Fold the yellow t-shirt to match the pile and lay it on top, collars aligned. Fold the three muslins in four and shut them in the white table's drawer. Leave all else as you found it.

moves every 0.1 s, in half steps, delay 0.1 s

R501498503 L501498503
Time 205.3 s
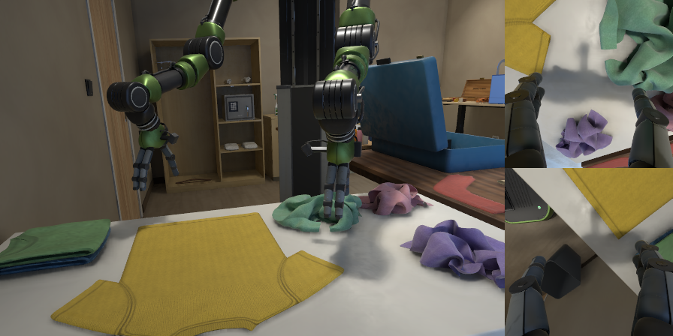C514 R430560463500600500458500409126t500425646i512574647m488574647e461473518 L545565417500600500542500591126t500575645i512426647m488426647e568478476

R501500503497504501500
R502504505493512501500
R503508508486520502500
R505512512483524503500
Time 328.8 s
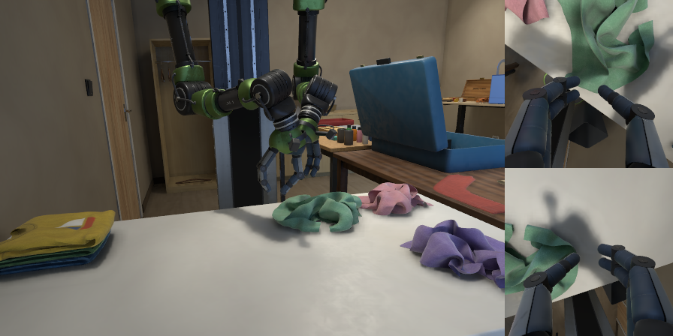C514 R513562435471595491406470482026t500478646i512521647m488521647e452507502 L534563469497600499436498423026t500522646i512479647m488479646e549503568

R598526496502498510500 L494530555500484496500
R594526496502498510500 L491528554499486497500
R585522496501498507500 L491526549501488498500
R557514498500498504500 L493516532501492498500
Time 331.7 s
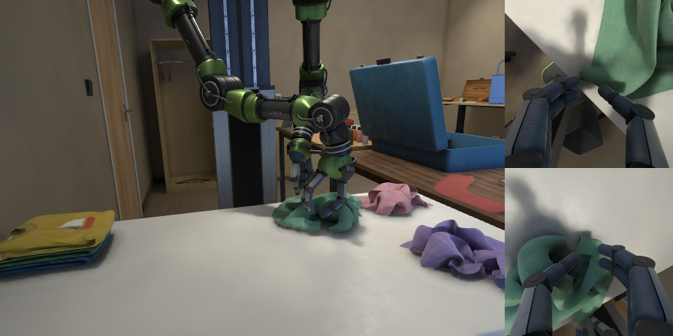C514 R536577433459591493411458485026t500478646i512521647m488521647e476504488 L532578482500600500446500416026t500522646i512479647m488479646e557504579

R506508496494524521500 L495514502
R504512497492524521500 L494516504
R501516498494518517500 L494520504
R495520502495512509500 L494520504499500502500
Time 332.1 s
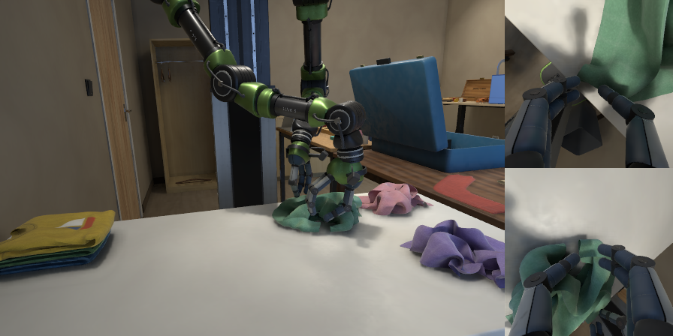C514 R537579432446584496416446500026t500478646i512521647m488521647e485498484 L531580482500600500447500415026t500522646i512479647m488479646e559504578

R490524502498506504500 L496522503
R487526503 L496522503
R490520502 L496516503
hold
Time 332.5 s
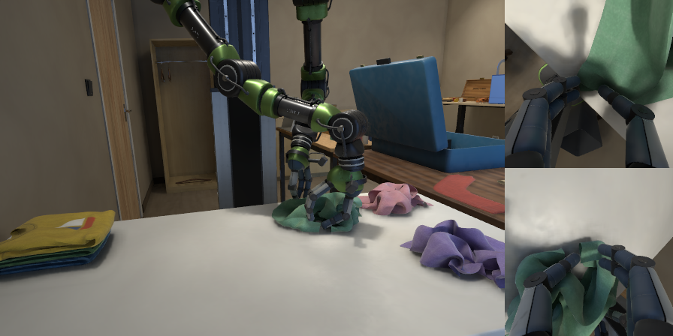C514 R536583432443582498418443503026t500478646i512521647m488521647e488495481 L531584482499600500447499415026t500522646i512479647m488479646e559505578

L499500502
Rt500499500
hold
hold
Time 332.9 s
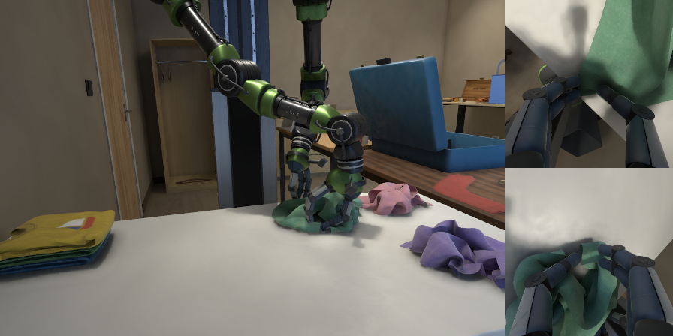C514 R536584432444582497417444503025t500479645i512521647m488521647e488495481 L531585482499600500447499415026t500522646i512479647m488479646e559505578

hold
R496498503t500498500
L496498503
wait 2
L497500501
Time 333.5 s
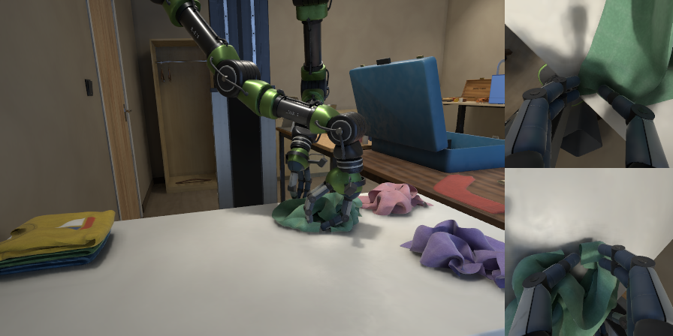C514 R536584432443582497418444503026t500478645i512521647m488521647e488495482 L531585482499600500447499415026t500522646i512479647m488479646e559505578

R497500501
Rt500499501
hold
R495500502
R488500501
R484500501
R481500502
R486500502
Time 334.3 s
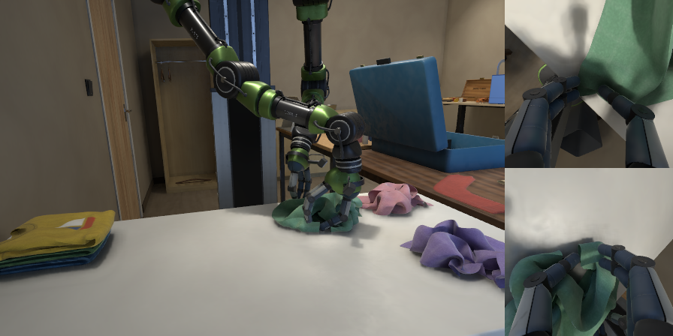C514 R535584432444583497417444503026t500478646i512521647m488521647e487496482 L531585482499600500447499415026t500522646i512479647m488479646e559505577

R490500502
hold
hold
Rt500498500
Rt500505500i500495500m500495500
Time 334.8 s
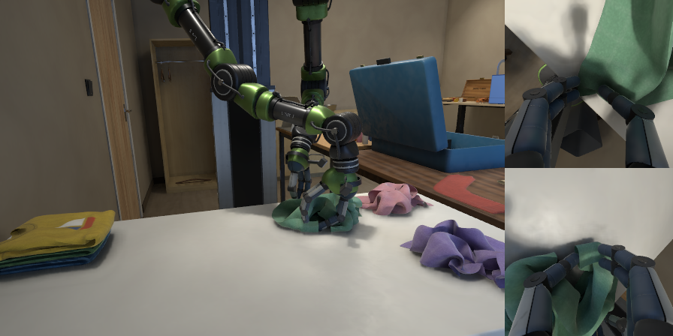C514 R533584432444583497417444503026t500478646i512521647m488521647e485497483 L531585482499600500447499415026t500522646i512479647m488479646e559505578

hold
Rt500505500i500495500m500495500
Rt500505500i500495500m500495500
Rt500505500i500495500m500495500
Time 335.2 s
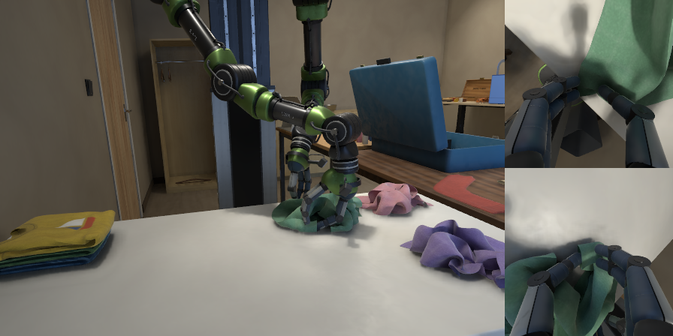C514 R533584432443582497418444503016t500483646i512516647m488516647e485497483 L530585482499600500447499415026t500522646i512479647m488479646e559505577

Rt500505500i500495500m500495500
R497500501t500505500i500495500m500495500
Rt500505500i500495500m500495500
Rt500505500i500495500m500495500
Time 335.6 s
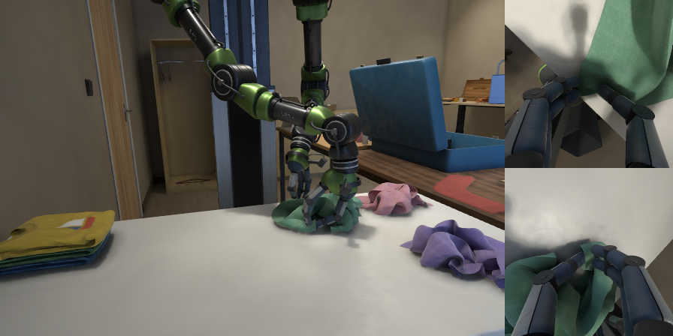C514 R533584432443582497418444503004t500489646i512510647m488511647e485497483 L530585482499600500447499415026t500522646i512479647m488479646e559505578

Rt500506500i500495500m500495500
Rt500506500i500495500m500495500
Rt500506500i500494500m500494500
Ri500493499m500494499
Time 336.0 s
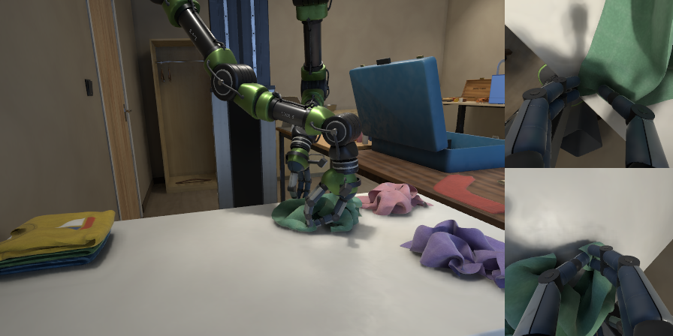C514 R533584432443582497418444503000t500494647i512506648m488506648e485497483 L530585482499600500447499415026t500522646i512479647m488479646e559505578

Rt500509496i500492497m500493497
Rt500519490i500485493m500485493
Rt500527483i500478488m500479488
Rt500527483i500478488m500478488
hold
hold
R499500502
hold
R499502502
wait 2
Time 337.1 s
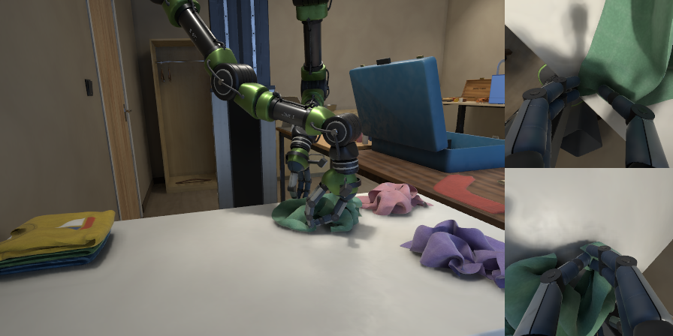C514 R533584432443582497418444503000t500497646i512504647m488504647e485497482 L530585482499600500447499415026t500522646i512479647m488479646e559505578

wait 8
L497500501
L497502501
L497504501
L499506502
L499506502
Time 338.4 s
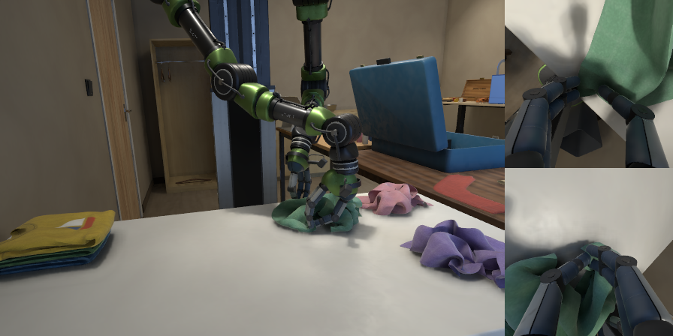C514 R533584432443582497418444503000t500497646i512504647m488504647e485497482 L530585482499600500447499415026t500522646i512479647m488479646e559505577

hold
L497502501
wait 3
Lt500495500i500505500m500505500
L496502500
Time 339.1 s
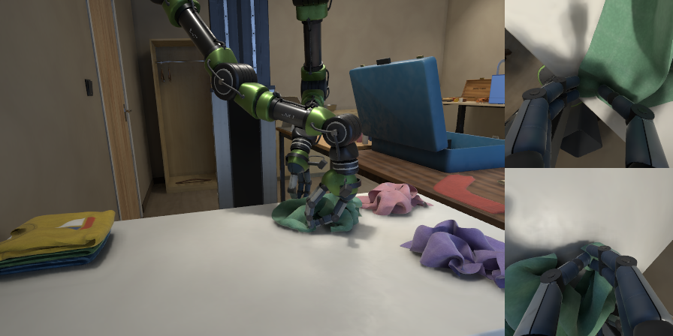C514 R533584432443582497418444503000t500497646i512504647m488504647e486497482 L530586482499600500447499415026t500522646i512479647m488479646e559505577

L495502497t500495500i500505500m500505500
L495504497t500495500i500505500m500505500
L495504497t500495500i500505500m500505500
L494504495t500495500i500505500m500505500
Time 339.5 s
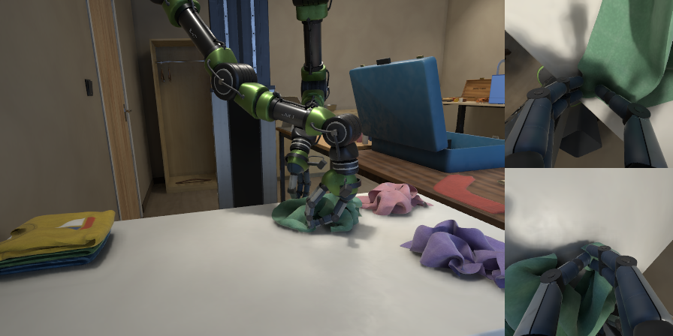C514 R533584432443582497418444503000t500497646i512504647m488504647e485497482 L530586481499600499447499415015t500517646i512484647m488485647e559505576

Lt500495500i500505500m500505500
L496502498t500495500i500505500m500505500
Lt500495500i500505500m500505500
L498504504t500495500i500505500m500505500
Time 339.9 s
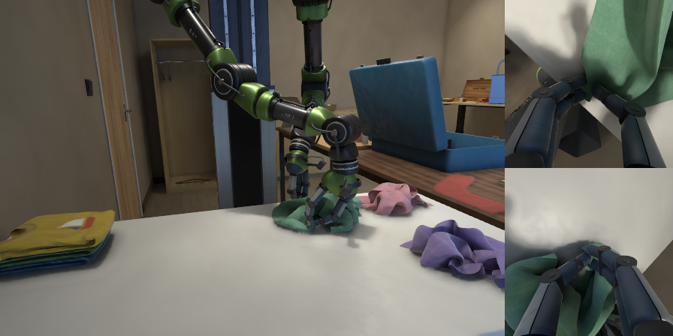C514 R533584432444582497417444503000t500497646i512504648m488504647e485497482 L529586480499600499447499415005t500512646i512489647m488490647e559506575

Lt500494500i500505500m500505500
Lt500494500i500506500m500506500
L500504504t500493499i500506499m500506499
Lt500496499i500503499m500503499
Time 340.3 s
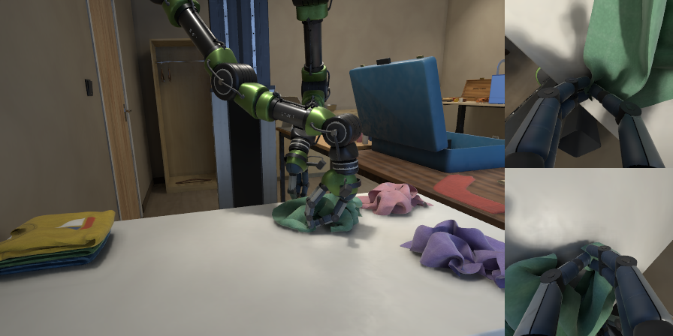C514 R533584432444582497417444503000t500497646i512504648m488504647e485497482 L529586479499600499447499415000t500508647i512494647m488495647e559506575

Lt500486493i500510495m500511495
Lt500478487i500517491m500517491
Lt500473483i500521489m500522488
Lt500473484
Lm500521489
Li500519490
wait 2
R491482500498498495500 L500486504501502498500
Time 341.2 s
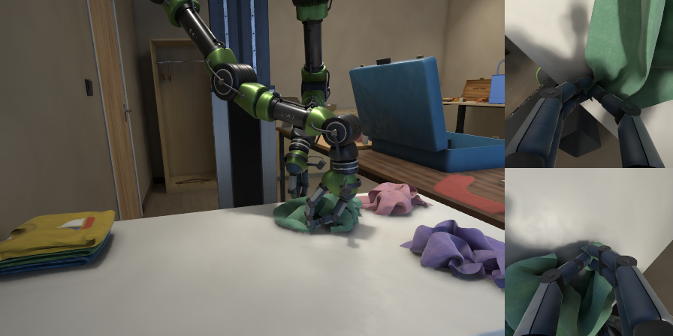C514 R533584432444582497417444503000t500497646i512504648m488504647e485497482 L529586480499600499447499415000t500507646i512496646m488496647e559506575

R482466500499496488500 L501470503501506498500
R475454501499494484500 L502456501501508498500
R473450500498492481500 L501450498501508498500
R475450501498492481500 L501450498501506498500
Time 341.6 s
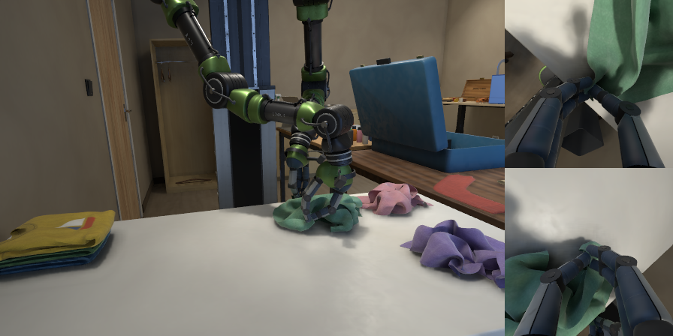C514 R531579432450586496414450501000t500497646i512504648m488504647e478503486 L530581480500600500444500417000t500507646i512497646m488496647e559505576

R475450501497494483500 L501450498501506498500
R476450499499494484500 L501452498501508498500
R478454500498494486500 L501454498
R482468500498496490500 L501468498500504500500
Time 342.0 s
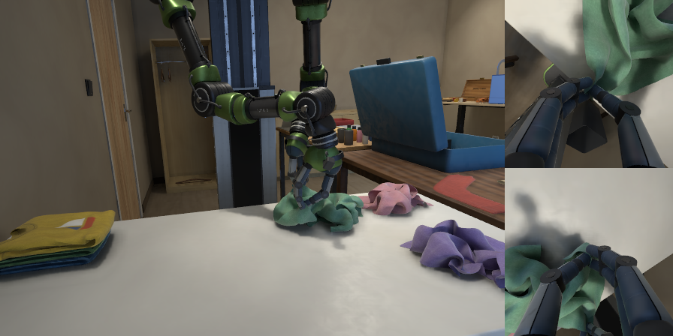C514 R527570432460591493408460498000t500497646i512504648m488504647e469509492 L530572479501600500440501420000t500507646i512497646m488496647e558505577

hold
hold
hold
hold
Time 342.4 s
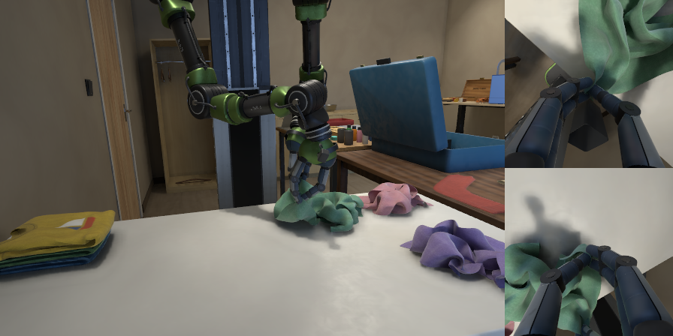C514 R525567431463593491407463497000t500497646i512504648m488504647e465510493 L530569479501600500440501420000t500507646i512497646m488496647e557505577

hold
R481482497497500492500 L500480491496504503500
R462464492497500485500 L503462481491506504500
R444450487494498477500 L504446471486508506500
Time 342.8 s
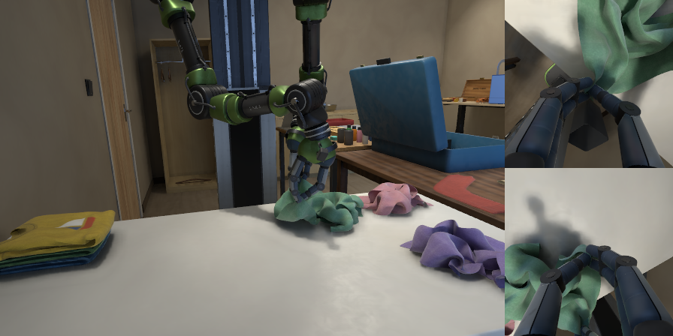C514 R524566431465593491406465497000t500497646i512504648m488504647e465511494 L531568478499600499439499421000t500507646i512497646m488496647e557505577

R438446484492498476500 L505442469485510508500
R437444483493498474500 L505440464483510507500
R436440481493500474500 L507438463482512509500
R432438479491500473500 L507436461482512509500
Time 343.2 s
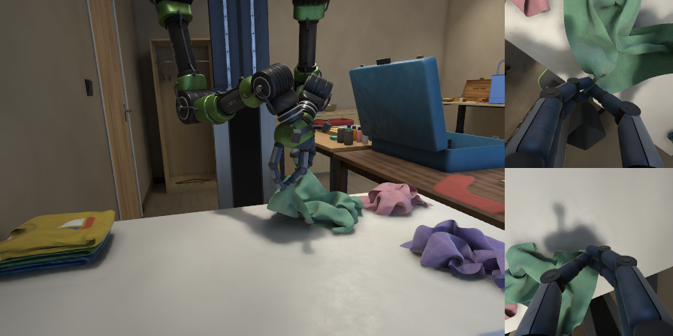C514 R514556428481597487402480497000t500497646i512504648m488504647e454514499 L532557472495599490434489425000t500507646i512497646m488496647e551506577

R431436476491500473500 L508432457482512509500
R428434474490500470500 L508430454481512511500
R426432473491500469500 L507430452479512510500
R422432473491498469500 L508430450479512510500
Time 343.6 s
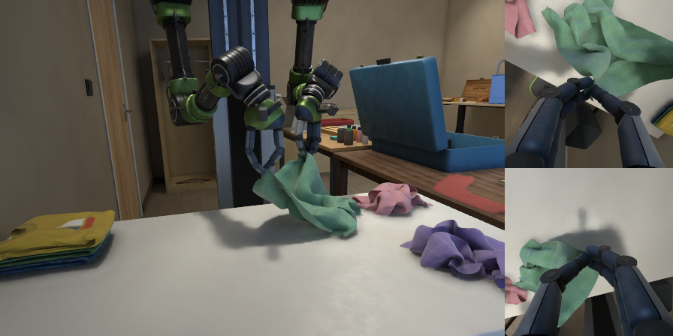C514 R502545423499598481400498498000t500497646i512504648m488504647e446516504 L533545463487597479430476433000t500507646i512497646m488496647e545508573

R422430472490498468500 L507428447479512510500
R421430471487500469500 L506426445475512510500
R422430469484500469500 L502428443471510508500
R421430466482500469500 L496428442470508507500
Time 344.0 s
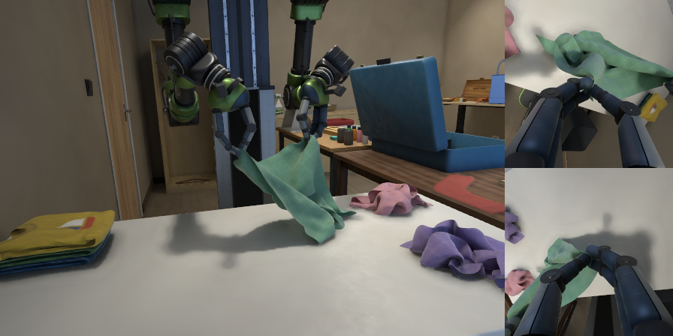C514 R488532417519595475402518497000t500497646i512504648m488504647e441517507 L534532453480592467427463442000t500507646i512497646m488496647e542511564

R422430464482500469500 L490428441470508507500
R422428463482500469500 L486428439469508509500
R422430463481500470500 L484430435469508509500
R425432462481500470500 L479434435470508507500
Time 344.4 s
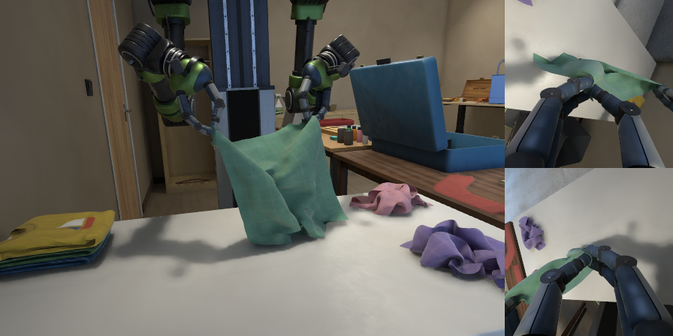C514 R475519410537586465407537493000t500497645i512504648m488504647e439517506 L532519441474583451426450454000t500507646i512497646m488496647e543514556

R427436463483500471500 L477436435470508507500
R431438463483500471500 L476438436470508507500
R433442464483500471500 L476440436470506507500
R439446466485500472500 L475444438472506506500
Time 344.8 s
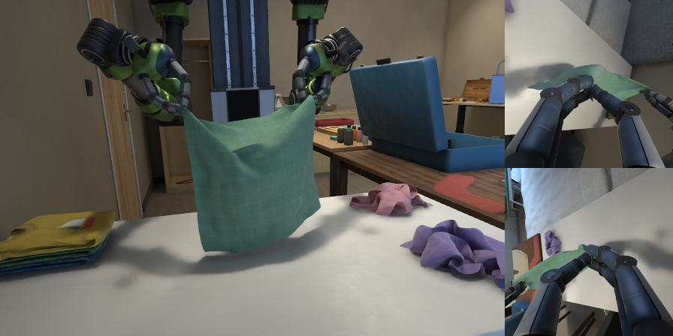C514 R462508403552574457416553488000t500497645i512504648m488504647e435516501 L528508429468572438427440468000t500507646i512497646m488495647e545516547

R442450468486500475500 L475450440475506505500
R447452468487500478500 L476454441477504506500
R450456470489500478500 L474456442478504507500
R454460472490500479500 L472460445479504505500
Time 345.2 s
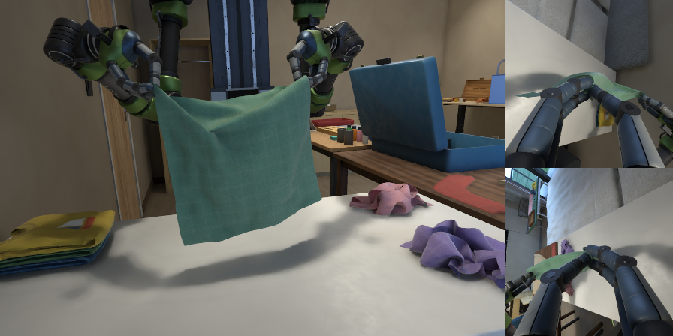C514 R452498396563561451425564483000t500497645i512504648m488504647e431514495 L523499417463560429428433480000t500507646i512497646m488495647e547517537

R459464475491500482500 L472464450482504504500
R472476484495500488500 L481476468487502503500
hold
hold
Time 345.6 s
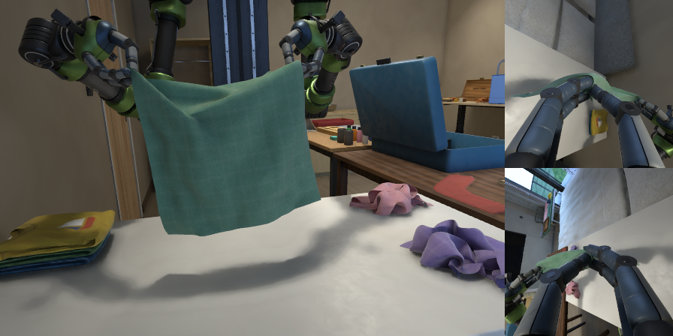C514 R445493392569552449432570480000t500497645i512504648m488504647e426512489 L519493409461553425429430488000t500507646i512497646m488495647e548517529

hold
L503498504
hold
hold
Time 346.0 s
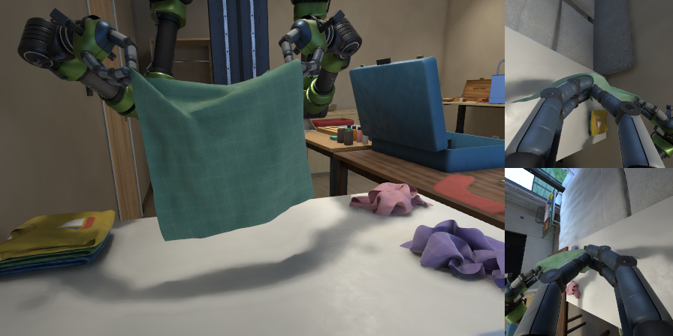C514 R445493392569552449432570480000t500497645i512504648m488504647e426512489 L519493409461552424429430488000t500507646i512497646m488495647e548517529

R504500502
L504498502
R505498503
hold
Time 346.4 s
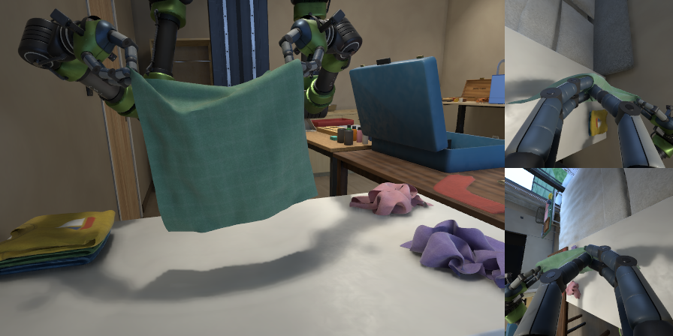C514 R446493392569552449432570480000t500497645i512504648m488504647e426512489 L519493408461552424429430488000t500507646i512497646m488495647e548517529

hold
L501500503
hold
hold
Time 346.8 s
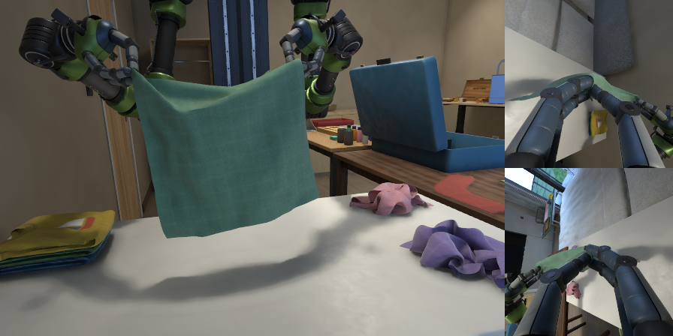C514 R446493392568552449432570480000t500497645i512504648m488504647e427512489 L519493408461552424429430488000t500507646i512497646m488495647e548517528

hold
hold
hold
hold
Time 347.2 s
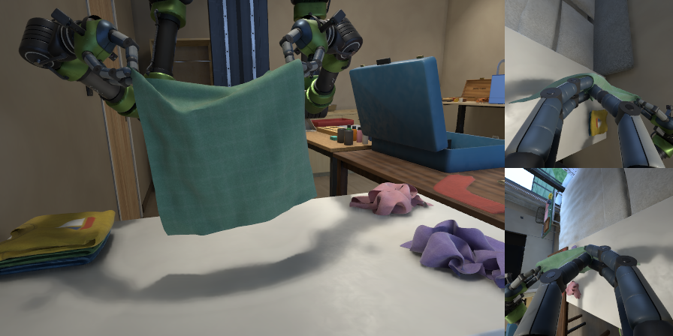C514 R446493392568552449432570480000t500497645i512504648m488504647e427512489 L519493408461552424429430488000t500507646i512497646m488495647e548517529

hold
hold
hold
hold
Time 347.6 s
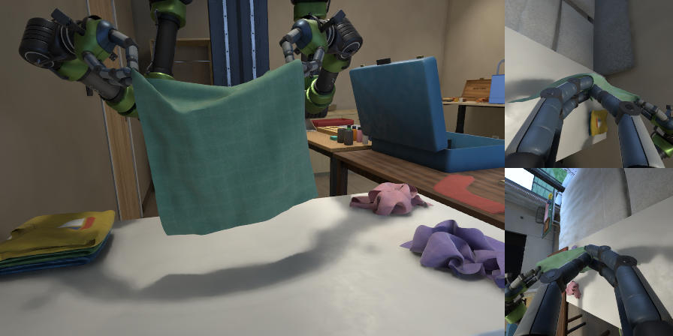C514 R446493392568552449432570480000t500497645i512504648m488504647e427512489 L519493408461552424429430488000t500507646i512497646m488495647e548517529

hold
hold
hold
hold
hold
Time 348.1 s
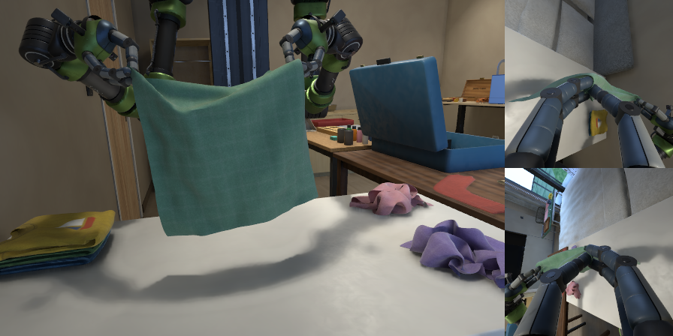C514 R446493392568552449432570480000t500497645i512504648m488504647e427512489 L519493408461552424429430488000t500507646i512497646m488495647e548517529

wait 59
R498500499 L500500500
R494504486 L496512487
R487510469 L490524470
R482516461 L486534461
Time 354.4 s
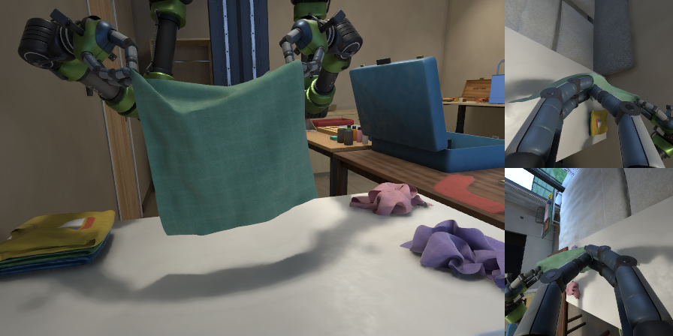C514 R445493391569552449432570480000t500498645i512504648m488504647e426512489 L519493408461552424429430488000t500507646i512497646m488495647e548517528

R482520461 L484538461
R481524470 L486540470
R486528479500502500500 L488542480
R490534493502502501500 L493546492502498501500
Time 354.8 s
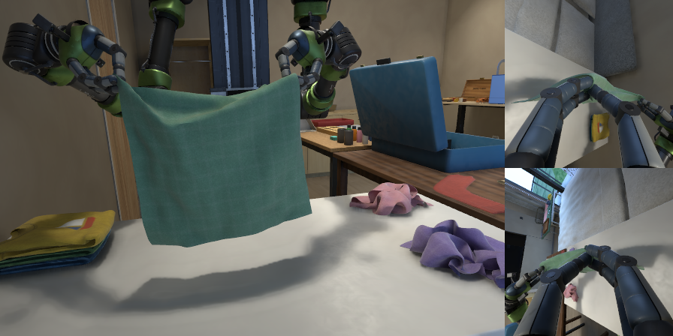C514 R442497384569552449432570480000t500498645i512504648m488504647e424510484 L516500400461552424429430488000t500507646i512497646m488495647e548517525

R494538504505504503500 L496550503504498500500
R495548518509504505500 L495554518509498500500
R496554529512504506500 L493556530513498502500
R493556539514502507500 L493556539515498501500
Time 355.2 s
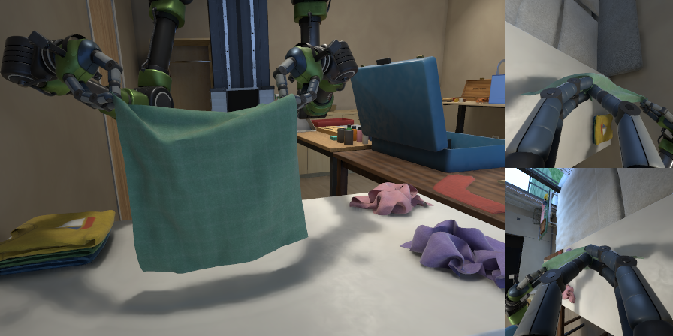C514 R440504383567554449431570483000t500497645i512504648m488504647e424510485 L515509400461554425430430486000t500507646i512497646m488495647e548517527

R492554546513502509500 L492554546516496499500
R490548551515504510500 L490546551518496496500
R490542555516504513500 L488542554521496495500
R490538560517504515500 L487536561521496495500
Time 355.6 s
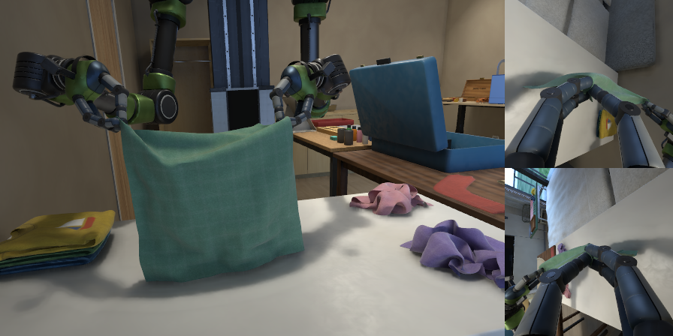C514 R439514391563561453427568490000t500497645i512504648m488504647e426513491 L513519407463561430430432478000t500507646i512497646m488495647e548517534

R490534564517502515500 L488536563521496495500
R488532568517504515500m500479489 L486534567522498493500
R489532571517504515500 L485532569522498493500
R487532570517504515500 L484532571522498493500
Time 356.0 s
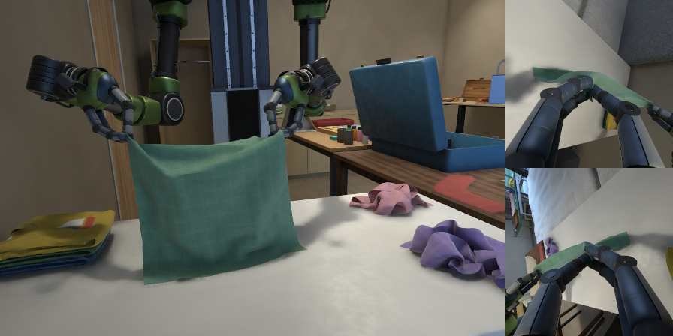C514 R436521402556571458421561499000t500498645i512504648m488504647e429515499 L511526418467571438428439467000t500507646i512497646m488495647e549517543

R487532570518506514500 L485532569521496495500
R488532568518508514500 L485534569522496496500
R490534569518512514500 L486534567522496496500
R488534568516514513500 L486534567522498496500
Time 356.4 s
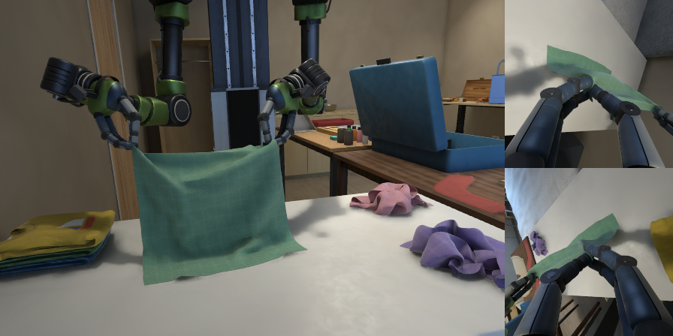C514 R434528414548580464416554508000t500498645i512504648m488504647e433517507 L508533431471580448427446458000t500507646i512497646m488495647e551515551

R488534568517516511500 L486534567521498497500
R489534566517516511500 L487534565521498497500
R488532563517516511500 L486532562520496497500
R490528560516516513500 L488528559520496497500
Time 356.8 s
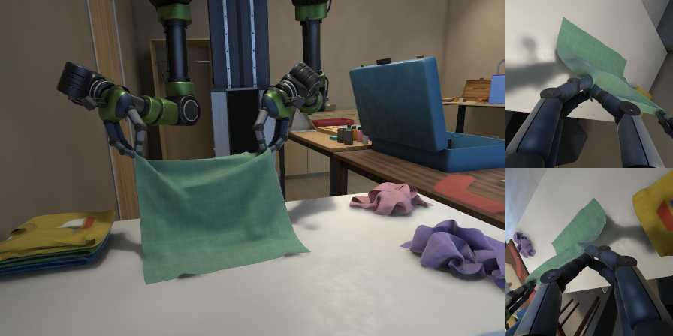C514 R431534426539587469414546521000t500498645i512504648m488504647e439517517 L505539443473587459427454450000t500507646i512497646m488495647e555514557

R490526555518514514500 L488526554520496497500
R492524552520514513500 L490524551517498497500
R492522547522514514500 L489524548515498497500
R491520545525514513500 L490522546513498497500
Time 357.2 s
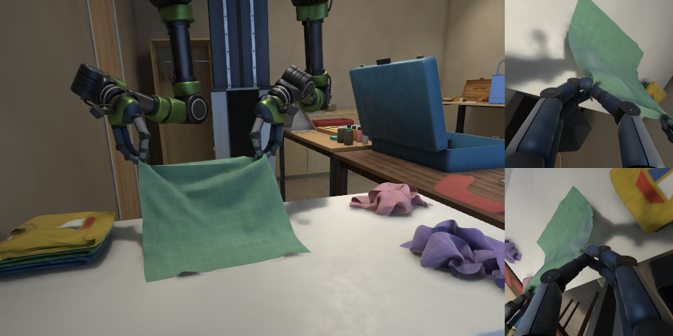C514 R429539436530592475413537533000t500498645i512504648m488504647e444517525 L503544453476592469427462444000t500507646i512497646m488495647e559512560

R493520541524514515500 L490520542513498497500
R493518539522514514500 L492516538511500497500
R493516535520514513500 L493516537511500497500
R493514532521512511500 L493514535510498498500
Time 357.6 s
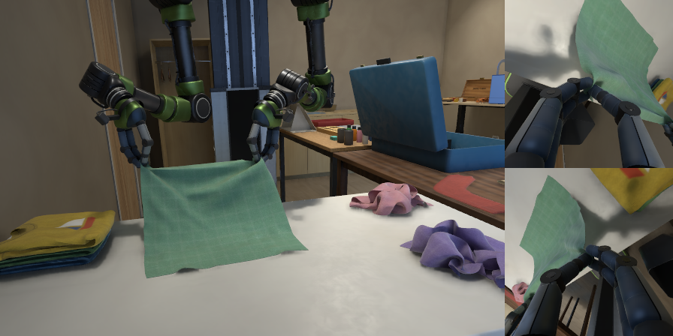C514 R427543444520597487414524546000t500498645i512504648m488504647e446516529 L501548460478594476427468440000t500507646i512497646m488495647e562511562

R494512529520512510500 L493512530510498498500
R497508519 L494508520
R499502511507504504500 L497504510
hold
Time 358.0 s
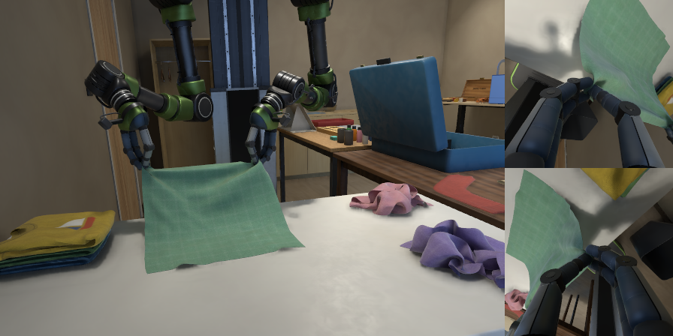C514 R426546449513599497417513554000t500498645i512504648m488504647e447516531 L500551466480596481427472438000t500507646i512497646m488495647e565510563

hold
hold
hold
hold
